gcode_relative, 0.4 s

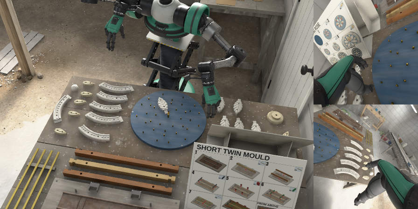R 502 -63 246, 0 0 -100, 100 0 0, 96, tips 15 -12 123, 23 106 124, 6 106 125, -10 40 66, -21 39 60. L 553 485 65, 0 -1 -100, -70 -72 0, 57, tips 15 -11 124, 24 -83 126, 6 -82 125, -10 -40 66, -21 -39 59. Base. Camera 1656 787 1309, -60 -32 -73, -48 88 1

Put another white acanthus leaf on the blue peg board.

T2 G91 G1 X-13.5 Y72.7 Z-0.4 A0.1 B0.1 C28.5 S56.8
